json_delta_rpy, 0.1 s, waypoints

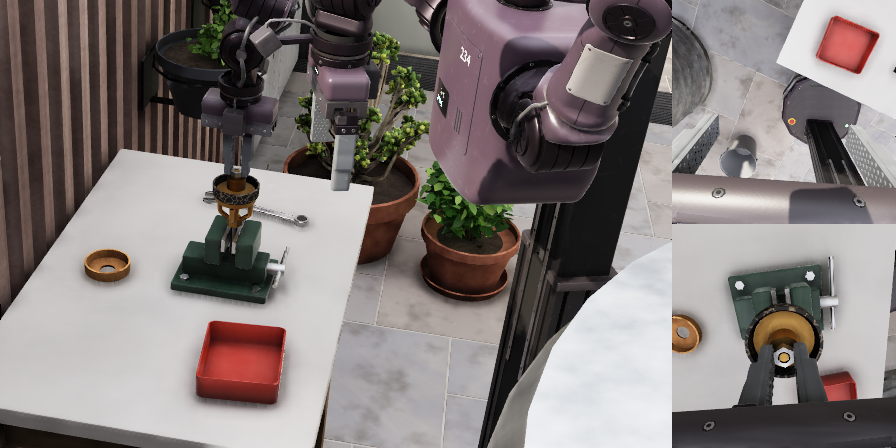R 424 -142 1016, 0 0 -100, -92 38 0, 16. L 383 280 1258, 0 0 -100, 0 -100 0, 110. Base. Camera 662 1371 1839, -22 -83 -51, -97 21 9

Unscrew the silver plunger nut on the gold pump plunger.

{"right": {"position": {"x": -0.1, "y": -0.3, "z": -0.7}, "rotation": {"roll": 0.0, "pitch": 0.1, "yaw": 27.2}, "grip": 0.00}, "left": {"position": {"x": -0.3, "y": 0.8, "z": -0.4}, "rotation": {"roll": 0.0, "pitch": -0.1, "yaw": 0.0}}, "base": {"forward": -0.3, "left": 0.0, "turn_left": 0.0}}
